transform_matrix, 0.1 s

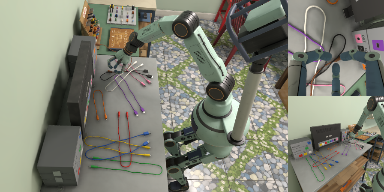R 527 -273 61, 52 8 -85, 56 -79 27, 22, tips 0 -19 133, 17 10 132, -16 9 132. Base. Camera 481 931 1123, -9 -68 -73, -100 4 9
matrix: 0.646 0.558 0.522 0.527 0.613 -0.786 0.081 -0.273 0.455 0.267 -0.849 0.061; gripper: 0.022; thumb: 0.000 -0.019 0.133; index: 0.017 0.010 0.132; middle: -0.016 0.009 0.132
base: 0.000 0.000 0.000

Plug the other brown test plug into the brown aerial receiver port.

matrix: 0.730 0.433 0.528 0.515 0.510 -0.860 0.002 -0.292 0.455 0.268 -0.849 0.056; gripper: 0.023; thumb: 0.000 -0.020 0.133; middle: -0.017 0.010 0.133
